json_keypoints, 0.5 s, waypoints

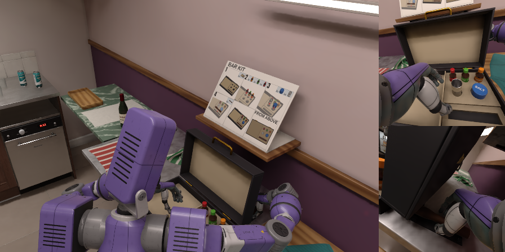R 517 -405 22, -6 26 -96, 63 76 17, 31, tips 15 25 124, 21 70 125, 4 72 125, -12 72 122. L 394 -82 144, -16 -38 -91, -92 39 -1, 60, tips 15 -9 125, 22 -84 126, 3 -84 125, -13 -85 122. Base. Camera -599 -277 1077, 87 12 -48, 13 -99 0
{"right": {"points": [524.1, -436.1, 138.1, 501.4, -424.1, 18.1, 533.3, -385.7, 26.6], "thumb": [15.1, 25.1, 124.0], "index": [20.8, 69.9, 125.4], "middle": [3.9, 71.6, 125.3], "ring": [-12.5, 71.7, 121.9]}, "left": {"points": [412.9, -36.5, 253.8, 357.5, -66.7, 144.1, 430.9, -98.1, 144.8], "thumb": [15.1, -9.1, 124.7], "index": [21.5, -84.3, 125.9], "middle": [3.4, -83.5, 125.0], "ring": [-12.6, -84.7, 121.8]}, "base": [0.0, 0.0, 0.000]}

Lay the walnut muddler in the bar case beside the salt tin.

{"right": {"points": [523.7, -436.5, 137.5, 502.9, -422.1, 18.2, 530.8, -388.7, 25.5], "thumb": [14.9, 28.1, 124.3], "index": [20.8, 65.4, 125.6], "middle": [3.9, 66.5, 125.4], "ring": [-12.5, 65.7, 121.9]}, "left": {"points": [412.9, -36.5, 253.6, 357.5, -66.7, 144.0, 431.0, -98.1, 144.6], "thumb": [15.0, -8.3, 124.7], "index": [21.5, -84.2, 125.9], "middle": [3.4, -83.7, 125.1], "ring": [-12.9, -85.0, 121.9]}, "base": [0.0, 0.1, 0.000]}
